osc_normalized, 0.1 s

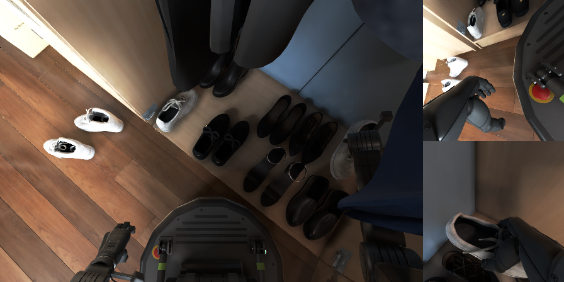R 454 -555 178, 37 -13 -92, -52 -85 -9, 66, tips 16 8 125, 21 87 126, 4 91 126, -13 93 122, -27 98 106. L 113 287 170, -33 12 -94, -94 1 33, 63, tips 15 -8 124, 21 -86 125, 4 -86 125, -13 -86 122, -27 -88 110. Base. Head 0 46. Camera 312 -1 870, 23 0 -97, 0 -100 0

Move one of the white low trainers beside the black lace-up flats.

[0.001, -0.048, -0.089, 0.024, -0.001, -0.028, -0.06, 0.000, 0.000, 0.000, 0.000, 0.000, 0.000, 0.000, 0.000, 0.000, 0.000, 0.000, 0.000, 0.000, 0.000, 0.000, 0.000, 0.000, 0.000, 0.000, 0.000, 0.000, -0.32, 0.000, 0.000, 0.000, 0.000, 0.000, 0.000, 0.000, 0.000, 0.000, 0.000, 0.000, 0.000, 0.000, 0.000, 0.000, 0.000, 0.000, 0.000, 0.000, 0.000]
